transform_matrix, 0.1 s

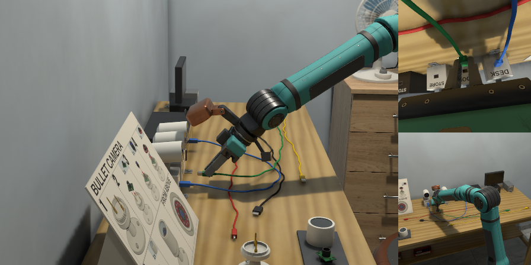R 687 503 46, 60 23 -77, -36 93 0, 14. Base. Camera 117 1820 617, 40 -86 -31, -91 -42 1
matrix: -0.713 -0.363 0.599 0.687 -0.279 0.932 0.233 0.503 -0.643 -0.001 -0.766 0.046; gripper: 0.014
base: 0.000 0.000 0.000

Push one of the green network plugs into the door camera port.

matrix: -0.714 -0.363 0.599 0.693 -0.279 0.932 0.234 0.503 -0.643 0.000 -0.766 0.046; gripper: 0.000
